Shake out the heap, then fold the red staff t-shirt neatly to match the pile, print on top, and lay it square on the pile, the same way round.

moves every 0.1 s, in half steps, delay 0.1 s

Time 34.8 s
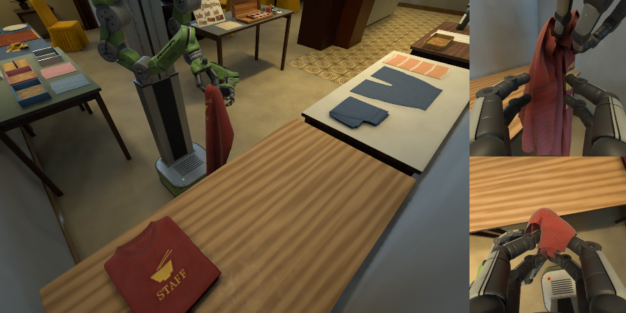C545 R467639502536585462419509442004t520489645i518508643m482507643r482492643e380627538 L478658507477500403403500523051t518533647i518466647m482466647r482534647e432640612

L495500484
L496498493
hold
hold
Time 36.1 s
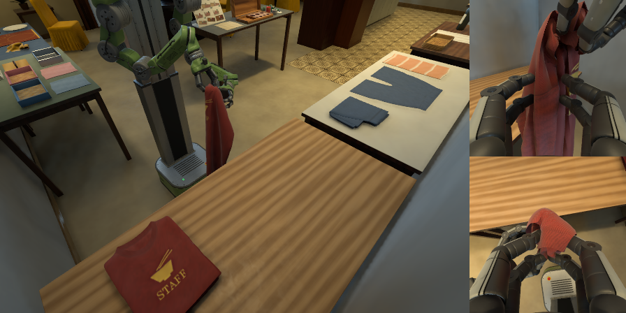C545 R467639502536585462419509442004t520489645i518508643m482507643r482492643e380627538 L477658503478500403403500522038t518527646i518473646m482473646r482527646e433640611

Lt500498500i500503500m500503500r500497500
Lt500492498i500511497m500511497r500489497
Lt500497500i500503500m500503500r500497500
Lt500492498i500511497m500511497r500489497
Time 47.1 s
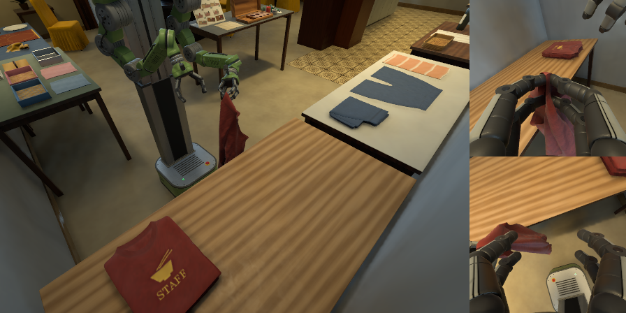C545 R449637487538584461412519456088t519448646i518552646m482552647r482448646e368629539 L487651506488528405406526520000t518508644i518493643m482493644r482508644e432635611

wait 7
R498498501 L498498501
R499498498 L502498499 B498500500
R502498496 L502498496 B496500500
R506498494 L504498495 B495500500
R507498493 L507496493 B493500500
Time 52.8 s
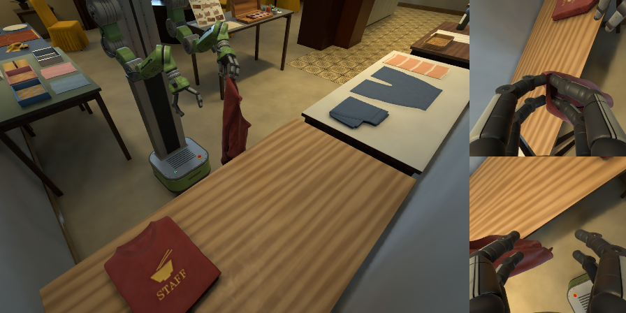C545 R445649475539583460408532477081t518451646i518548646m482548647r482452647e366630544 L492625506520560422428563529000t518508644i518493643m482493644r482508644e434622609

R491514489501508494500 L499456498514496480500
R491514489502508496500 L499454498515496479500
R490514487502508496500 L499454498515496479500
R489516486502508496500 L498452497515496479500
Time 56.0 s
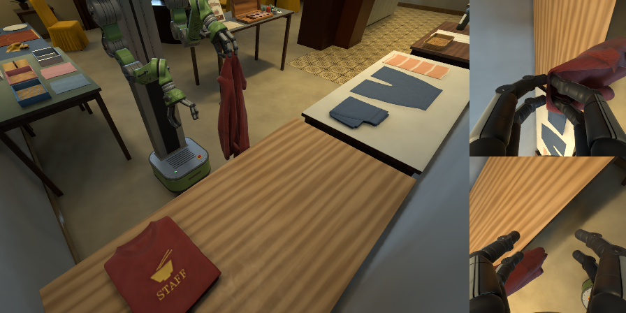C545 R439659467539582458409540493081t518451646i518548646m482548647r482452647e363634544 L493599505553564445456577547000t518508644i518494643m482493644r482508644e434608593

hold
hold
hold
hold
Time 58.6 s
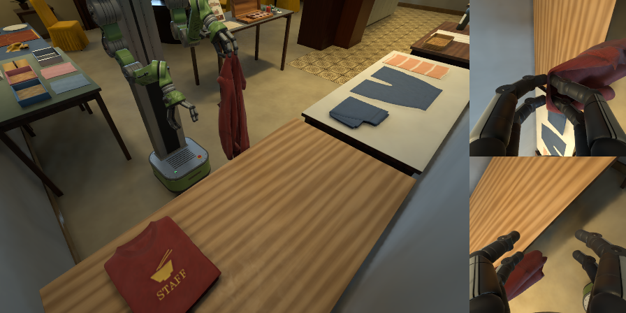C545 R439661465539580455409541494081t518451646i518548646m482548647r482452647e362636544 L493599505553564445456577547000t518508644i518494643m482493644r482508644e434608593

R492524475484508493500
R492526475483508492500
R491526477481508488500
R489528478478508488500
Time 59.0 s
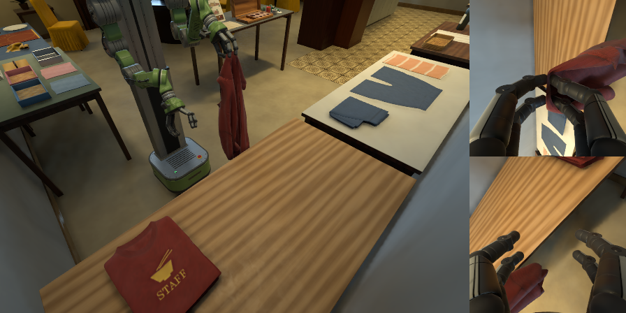C545 R437666458540573444411545495081t518451646i518548646m482548647r482452647e359639547 L493599505553564445456577547000t518508644i518494643m482493644r482508644e434608593

R490528480478508483500e477514524
R491524485477506481500e475512525
R489522490476504480500e475514525
R490518495474500476500e473516526
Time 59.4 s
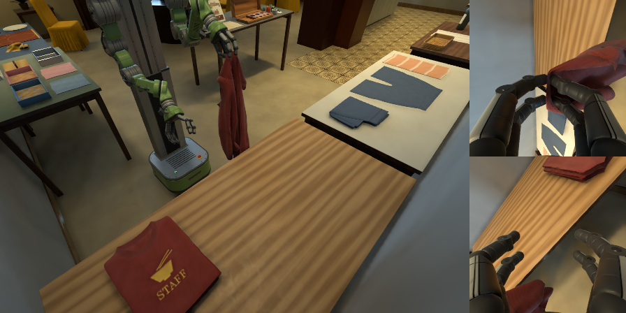C545 R436672453544558432416554492081t518451646i518548646m482548647r482452647e354642552 L493599505553564445456577547000t518508644i518494643m482493644r482508644e434607593

R493504497469498477500
R493494500466494479500
R497478502462490481500
R502464503459486483500e488506512
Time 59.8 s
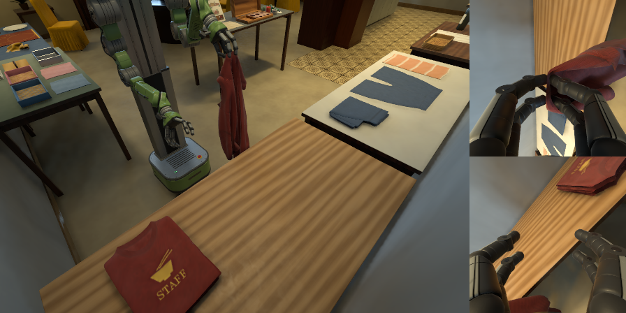C545 R434673452553534423427564478081t518451646i518548646m482548647r482452647e348646557 L493599505553564445456577547000t518508644i518494643m482493644r482508644e434608593

R510452508455480488500e495500503
R518448517450472495500e499498498
R526448527449468501500e503500493
R535460542450462507500e505500490
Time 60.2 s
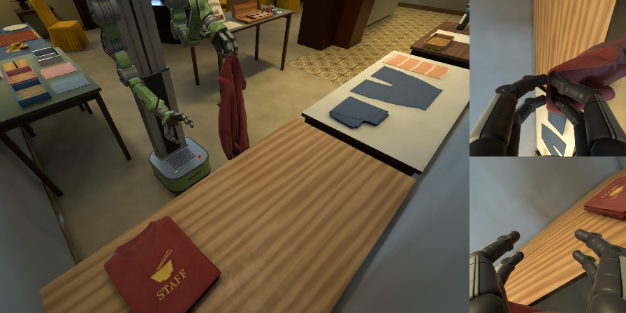C545 R437663453567503425438558447081t518451646i518548646m482548647r482452647e347646559 L493599505553564445456576547000t518508644i518494643m482493644r482508644e434607593

R536472551452458510500e508496486
R535490561457454514500e508494483
R533510569463454520500e508494483
R526528573470454523500
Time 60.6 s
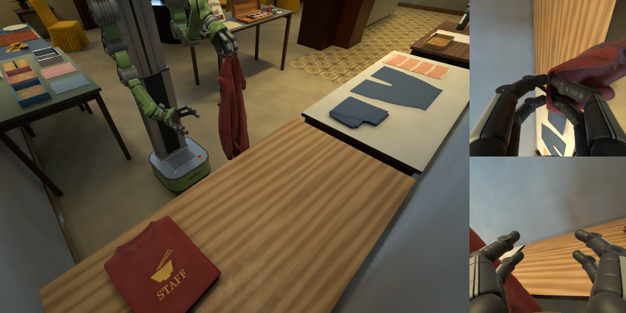C545 R444657463584487447454534418081t518451646i518548646m482548647r482452647e348645557 L493599505553564445456576547000t518508644i518494643m482493644r482508644e434607593

R516540572476454526500
R505550570480454529500
R498556565485458528500
R489558558488462526500
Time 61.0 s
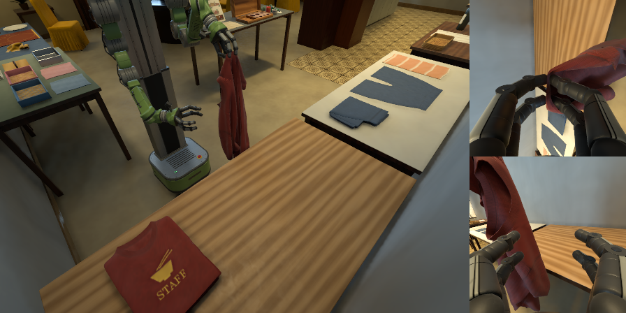C545 R449666482599498485485507401081t518451646i518548646m482548647r482452647e348645554 L493599505553564445456577547000t518508644i518494643m482493644r482508644e434607593

R483556553492466526500
R480550543494472525500
R478544537496476521500
R480536529496480517500
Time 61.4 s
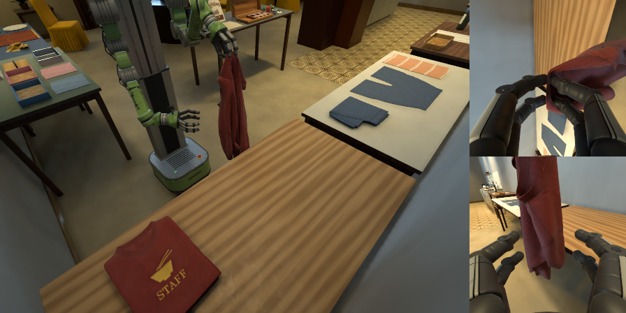C545 R445679494598517509509500400081t518451646i518548646m482548647r482452647e349644552 L493599505553564445456577547000t518508644i518494643m482493644r482508644e434607593

R485524521497486514500
R490514513499492510500
R494506509500496504500
hold
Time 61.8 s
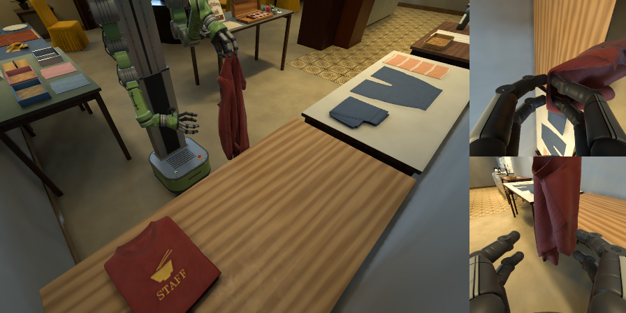C545 R442686498595526519520500402081t518451646i518548646m482548647r482452647e349644551 L493599505553564445456577547000t518508644i518494643m482493644r482508644e434607593

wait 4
R501498502
hold
hold
hold
L498496504500510500500
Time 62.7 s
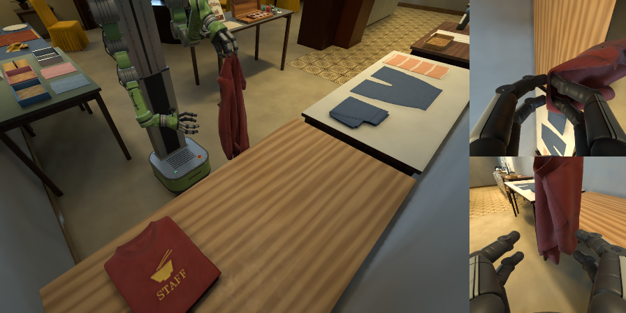C545 R442686499594527520521500402081t518451646i518548646m482548647r482452647e349644551 L493599505553564445456577547000t518508644i518494643m482493644r482508644e434607593

L499496506500520500500
L501498506499524498500
L500498504499524498500
L500498504500524500500
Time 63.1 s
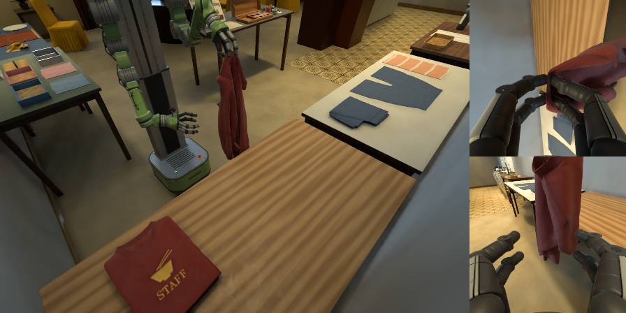C545 R442686499594527520521500402081t518451646i518548646m482548647r482452647e349644551 L493599505545564438463577552000t518508644i518494643m482493644r482508644e435608595

L502498503500524500500
L499498503500526500500
L499498503500524500500
L500498504500524500500
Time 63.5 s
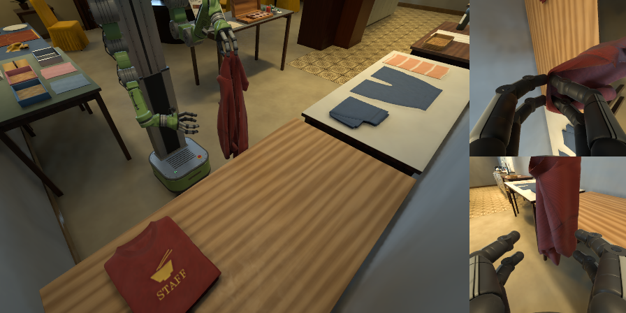C545 R442686499594527520521500402081t518451646i518548646m482548647r482452647e349644551 L493599505532564430473577558000t518508644i518494643m482493644r482508644e438608597

L500498504500524500500
R499498503 L500498504500524500500
L502498503500524500500
L501498502500524500500
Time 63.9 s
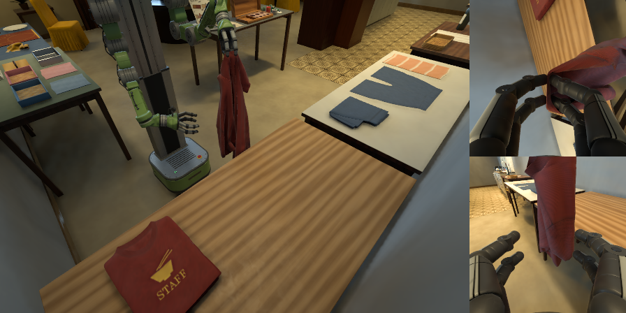C545 R442686499594527520521500402081t518451646i518548646m482548647r482452647e349644551 L493599505519564426484577562000t518508644i518494643m482493644r482508644e442606598

L499496503498524501500
L500498504498524501500
L499498503500524500500
L499498503
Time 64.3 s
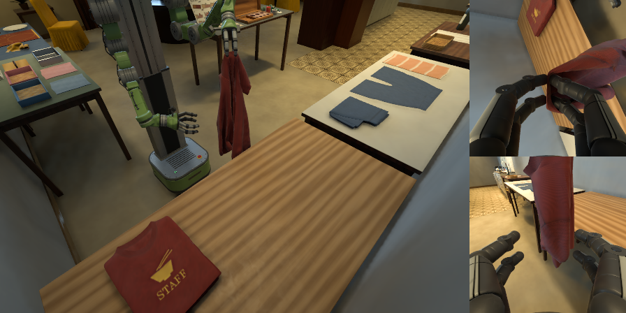C545 R442686499594527520521500402081t518451646i518548646m482548647r482452647e349644551 L493599505505564423496577564000t518508644i518493643m482493644r482508644e446604598

L499496503500504500500
hold
hold
hold
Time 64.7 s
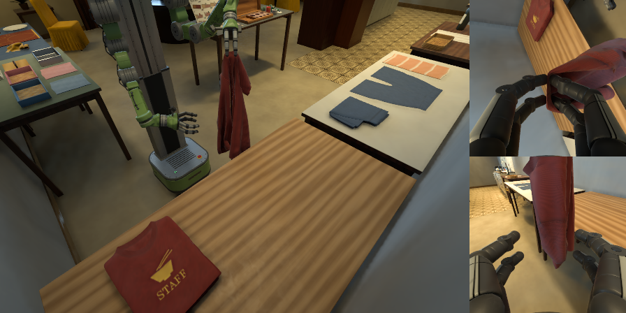C545 R442686499594527520521500402081t518451646i518548646m482548647r482452647e349644551 L493599505502564423498577564000t518508644i518493643m482493644r482508644e448603598

hold
hold
hold
hold
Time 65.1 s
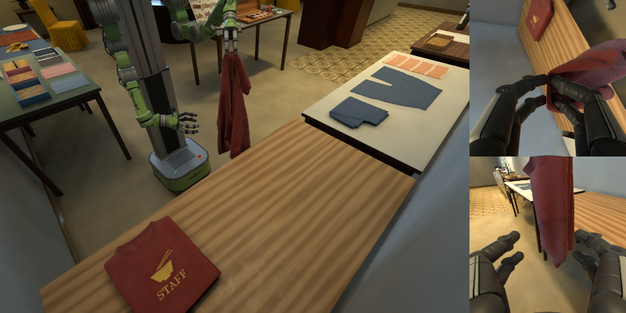C545 R442686499594527520521500402081t518451646i518548646m482548647r482452647e349644551 L493599505502564423498577564000t518508644i518493643m482493644r482508644e448603598

hold
hold
hold
hold
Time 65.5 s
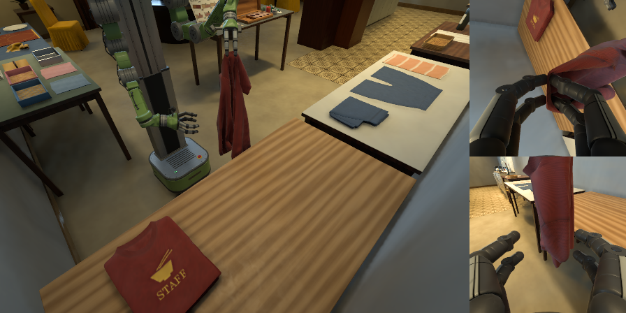C545 R442686499594527520521500402081t518451646i518548646m482548647r482452647e349644551 L493599505502564423498577564000t518508644i518493643m482493644r482508644e448603598

hold
hold
hold
hold
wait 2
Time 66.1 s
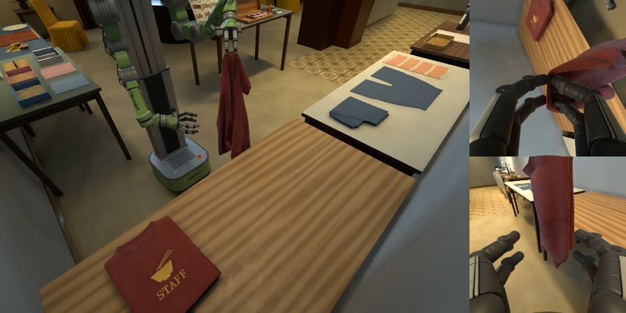C545 R442686499594527520521500402081t518451646i518548646m482548647r482452647e349644551 L493599505502564423498577564000t518508644i518493643m482493644r482508644e448603598

hold
hold
hold
R524502516499504498500t500501500i500499500m500499500r500501500
R548508529499508498500t500505500i500495500m500495500r500505500
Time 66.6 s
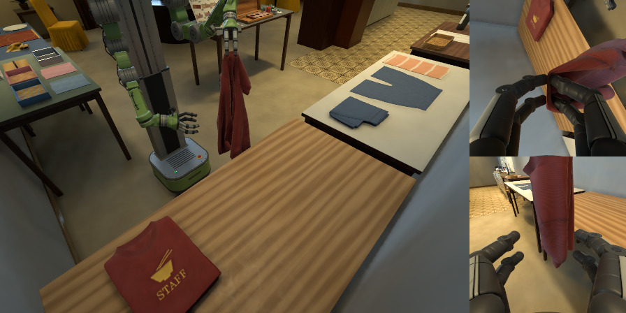C545 R442686499594527520521500402081t518451646i518548646m482548647r482452647e349644551 L493599505502564423498577564000t518508644i518493643m482493644r482508644e448603598

R553510533500508500500 L498498504
R551508530499510498500t500506500i500495500m500493500r500505500
R549508526499510498500t500508500i500495500r500505500
R545510524501510497500i500493500m500493500r500507500
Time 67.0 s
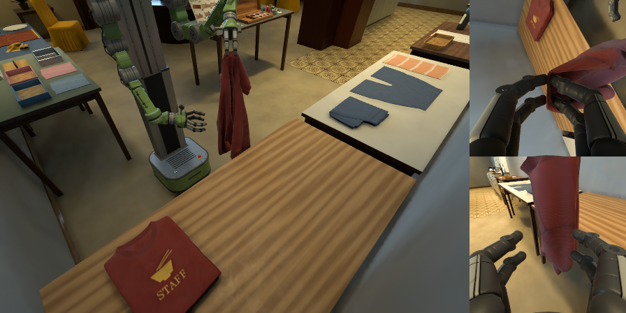C545 R453688505595526514515500401071t518457646i518544646m482543647r482457647e350645554 L493599505502564423498577564000t518508644i518493643m482493644r482508644e448603598

R542508519501510497500i500495500r500505500
R538508516500508500500t500505500i500495500m500495500r500505500
R538506512500506500500t500505500i500495500m500495500r500505500
R536506509499504498500t500505500i500495500m500495500r500505500
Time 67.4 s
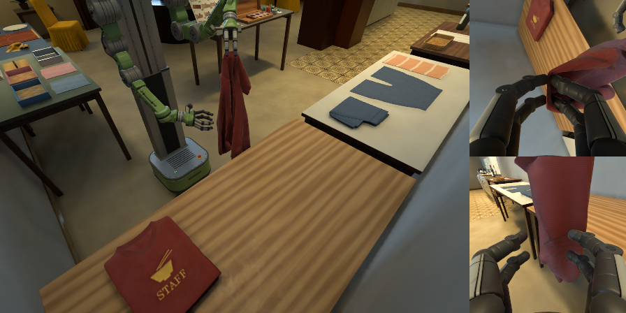C545 R463690509596526508508500400058t518464647i518537646m482537647r482463647e352645554 L493599505502564423498577564000t518508644i518493643m482493644r482508644e448603598

R532508506i500495500m500496500r500505500
R529508506t500506499i500492499m500492499r500508499
R529504501t500501500i500498500m500498500r500502500
R523504500t500505499i500494499m500493499r500507499
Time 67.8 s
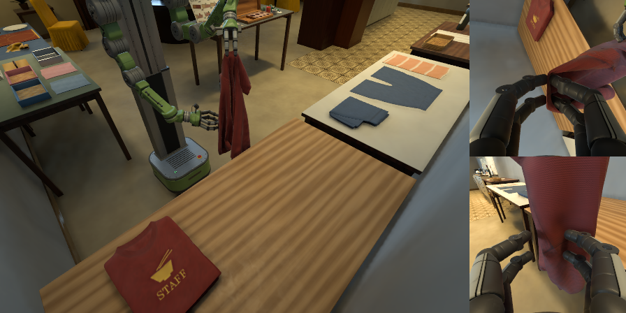C545 R470692510597525506507499400048t518469646i518532646m482532647r482468647e356645552 L493599505502564423498577564000t518508644i518493643m482493644r482508644e448603598

R514502501t500498500i500501500m500501500r500499500
Rm500502500
Ri500503501
Rt500499501
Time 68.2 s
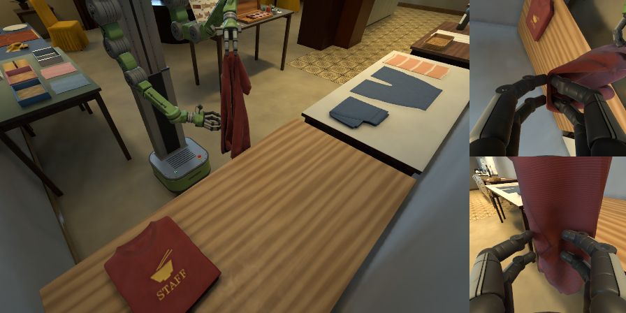C545 R474693510597525506507500400043t518470646i518529646m482529646r482472646e359645550 L493599505502564423498577564000t518508644i518493643m482493644r482508644e448603598

hold
hold
R497500499
hold
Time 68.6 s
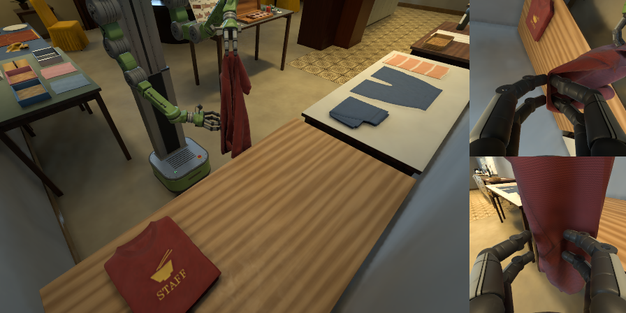C545 R474693510597525506507499400046t518469647i518531647m482530646r482470646e359645550 L493599505502564423498577564000t518508644i518493643m482493644r482508644e448603598

hold
hold
hold
hold
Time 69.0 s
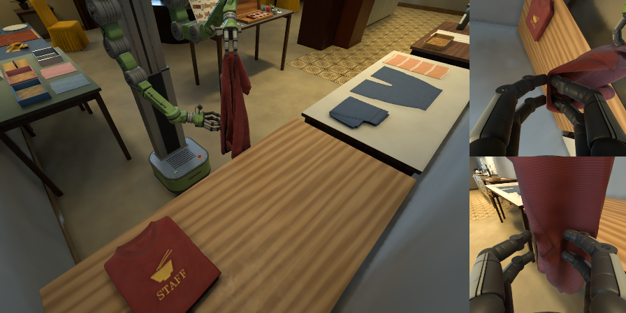C545 R474693510597525506507499400046t518469647i518531647m482530646r482470646e359645550 L493599505502564423498577564000t518508644i518493643m482493644r482508644e448603598

hold
hold
hold
hold
hold
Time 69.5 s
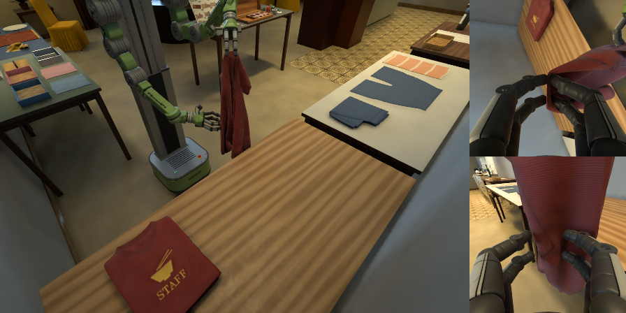C545 R474693510597525506507499400046t518469647i518531647m482530646r482470646e359645550 L493599505502564423498577564000t518508644i518493643m482493644r482508644e448603598

hold
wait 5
R507500503t500501500i500499500
R514500503t500503500i500497500m500498501r500502501
R510500501t500504499i500495499m500496500r500504500
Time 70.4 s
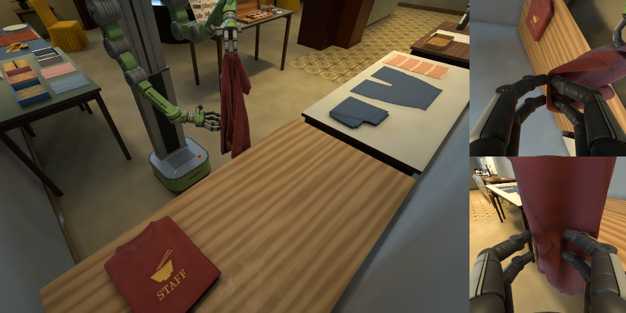C545 R475694510597525506507499400045t518470647i518531647m482530646r482470646e359645550 L493599505502564423498577564000t518508644i518493643m482493644r482508644e448603598

R503500501503500501500t500512497i500483496m500483496r500517496
Rt500520493i500472490m500472490r500528490
Rt500515495i500480493m500479493r500520493
R497498502t500506500i500492499m500492499r500508499
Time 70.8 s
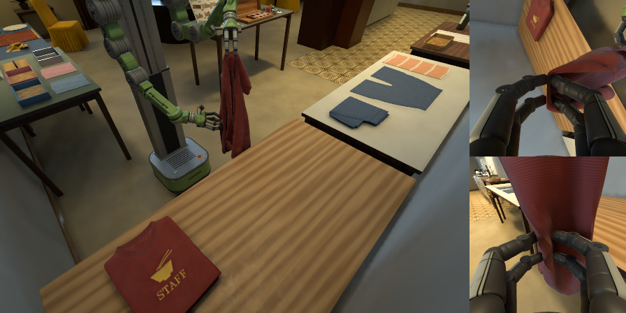C545 R477694510597525507507501400008t518486642i518510641m482510641r482491641e361644549 L493599505502564423498577564000t518508644i518493643m482493644r482508644e448603598

Rt500499502i500502503m500500502r500499502
Rt500494503i500508504m500506503r500494503
Rt500489503i500514505m500513504r500487504
Rt500489503i500515504m500515504r500485504
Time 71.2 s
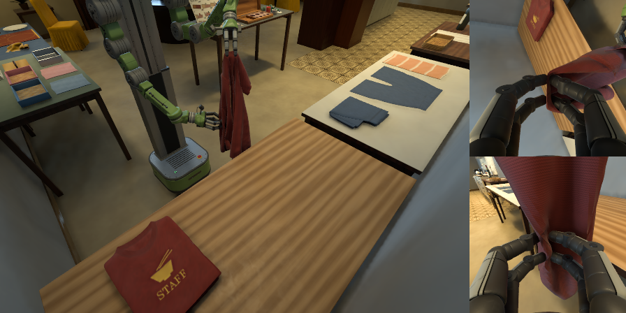C545 R476694510597525507507501400010t518485644i518511643m482511643r482489643e361644549 L493599505502564423498577564000t518508644i518493643m482493644r482508644e448603598

hold
hold
hold
hold
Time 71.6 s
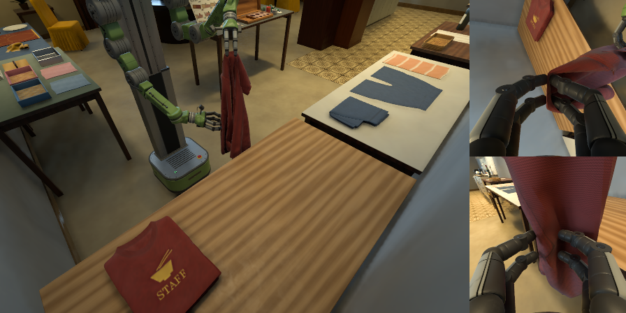C545 R476694510597525507507501400032t518476647i518524646m482524647r482476646e361644549 L493599505502564423498577564000t518508644i518493643m482493644r482508644e448603598

Rt500503499i500496499m500496499r500504499
Rt500511497i500485496m500485496r500515496
Rt500517494i500475491m500475491r500525491
Rt500517494i500476490m500476490r500524490
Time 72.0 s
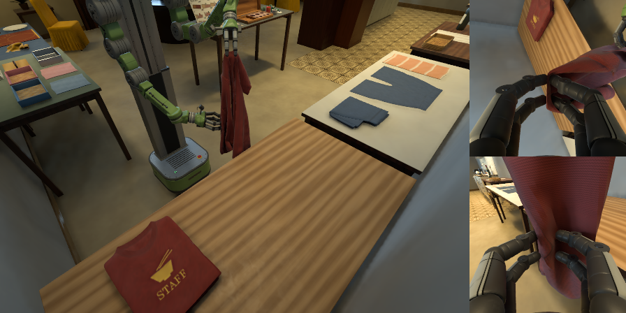C545 R476694510597525507507501400017t518483645i518515644m482516644r482484644e361644549 L493599505502564423498577564000t518508644i518493643m482493644r482508644e448603598

Rt500513495i500482492m500482492r500518492
Rt500506499i500493498m500491498r500508498
Rt500507498i500490496m500489496r500511496
Rt500507498i500491497m500490496r500510497
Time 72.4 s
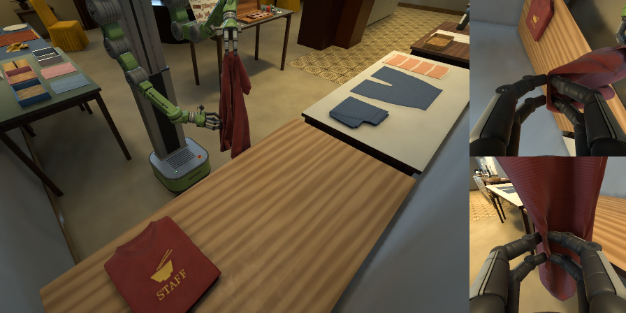C545 R476694510597525507507501400001t518490643i518507642m482508643r482492642e361644549 L493599505502564423498577564000t518508644i518493643m482493644r482508644e448603598

Rt500514494i500481491m500480490r500520490
Rt500515493i500480490m500479489r500521489
Rt500524486i500469479m500468479r500532479
Rt500525485i500467477m500466477r500533477
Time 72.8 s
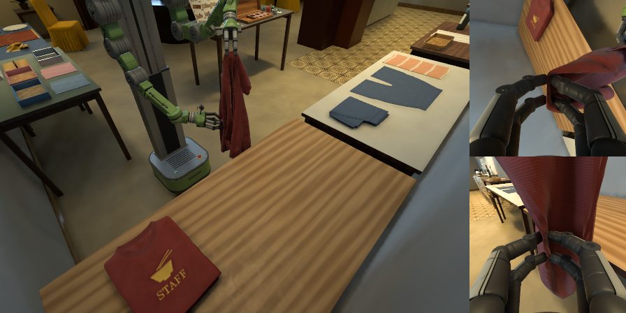C545 R476694510597525507507501400000t518490644i518507643m482507643r482493643e361644549 L493599505502564423498577564000t518508644i518493643m482493644r482508644e448603598

Rt500526484i500466476m500466476r500534476
Ri500465476m500466476r500535476
hold
Rt500526484
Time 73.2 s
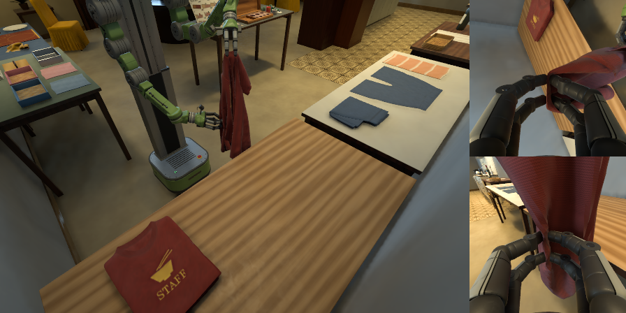C545 R476694510597525507507501400000t518491644i518507643m482507643r482493643e361644549 L493599505502564423498577564000t518508644i518493643m482493644r482508644e448603598

Ri500465475m500465475
Rr500535475
hold
hold
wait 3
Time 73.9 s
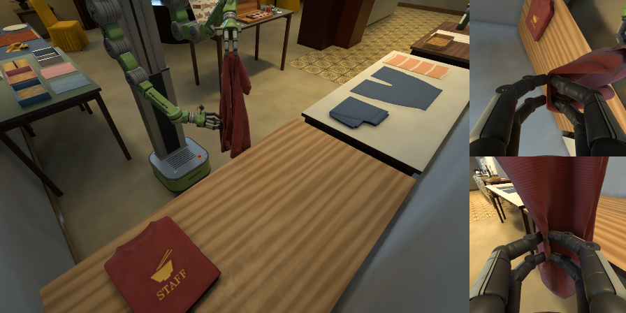C545 R476694510597525507507501400000t518491644i518507643m482507643r482492644e361644549 L493599505502564423498577564000t518508644i518493643m482493644r482508644e448603598

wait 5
R488492491491500508500 L506502510502494499500
R476488477483498515500 L516504518504488500500
R471484471482496516500 L516506523504486502500e504508502
R471482471483496518500e493482497 L516508523504486502500
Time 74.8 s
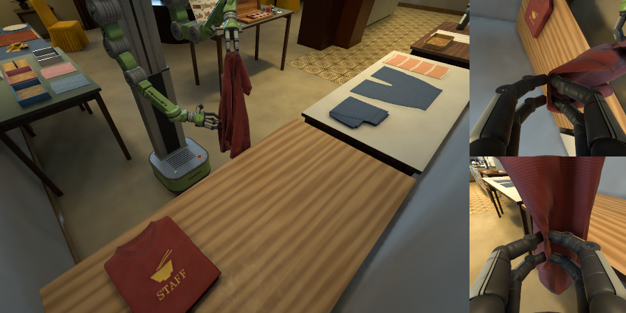C545 R474693508595531505508495400000t518491644i518507643m482507643r482492644e359644550 L495599507505565424495576565000t518508644i518493643m482493644r482508644e447603598

R472480470481498519500 L521510522506488501500
R472480470481498519500 L521510522506488501500
R471478468483496518500 L522514524504486500500
R468476468483496518500 L523516526504486500500
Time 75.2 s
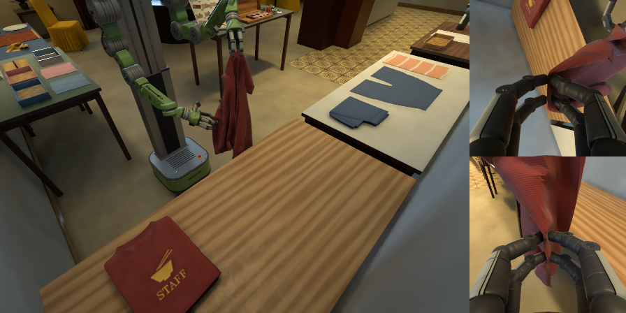C545 R468689501590544502511482402000t518491644i518507643m482507643r482492644e357641550 L500602511511568428487573567000t518508644i518493643m482493644r482508644e448605600

R467474466481498519500 L522516529506486501500
R466470464481498519500 L522518529504486502500
R466466464481496519500 L523524530504486502500
R468466463484496519500 L526528531506486501500
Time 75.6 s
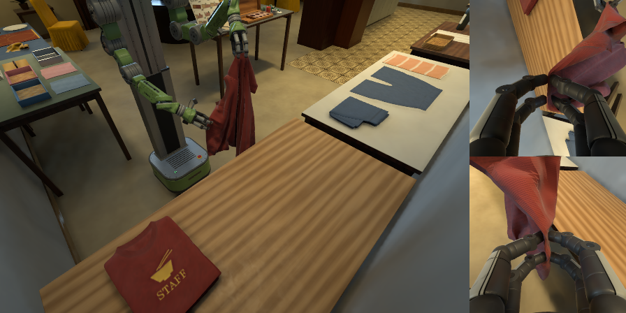C545 R461684492583556498517470406000t519491644i518507643m482507643r482492644e356638549 L506606517518571431479571567000t518508644i518493643m482493644r482508644e447607602

R469464465484498519500 L522526529506486501500
R472462466481498519500 L521530527506486501500
R474460469481496519500 L518532526504486500500
R477456470483496518500 L516534526504486500500
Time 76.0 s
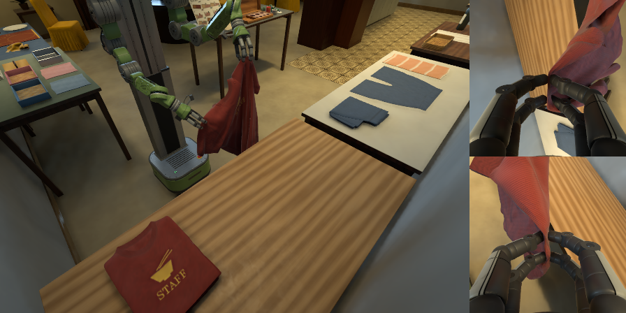C545 R454677484575566491524461411000t519491644i518507643m482507643r482492644e356635548 L511613523524573437471568567000t518508644i518493643m482493644r482508644e446609604

R477452470483496518500 L513538525506486501500
R478452471481496519500 L514540522504486502500
R481450472481498519500 L513542520504486502500
R484450474481498519500 L509542518506486501500
